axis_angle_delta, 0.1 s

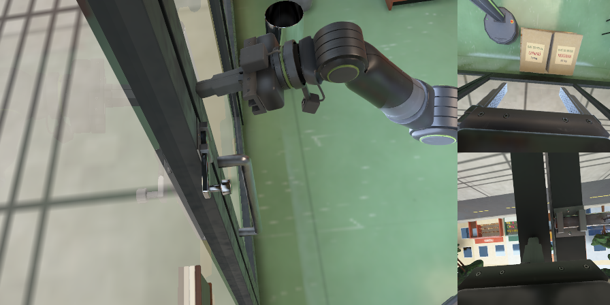R 833 -324 1538, 95 -8 -29, 9 100 1, 0. L 396 564 1509, 0 0 -100, 0 100 0, 110. Camera 754 116 2058, 8 -52 -85, -99 6 -13

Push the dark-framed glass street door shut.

right position: 1.5 -0.1 0.0; rotation: -0.71 -0.38 -0.59 0.9
left position: 0.0 0.0 0.0; rotation: -0.91 0.22 -0.35 0.1
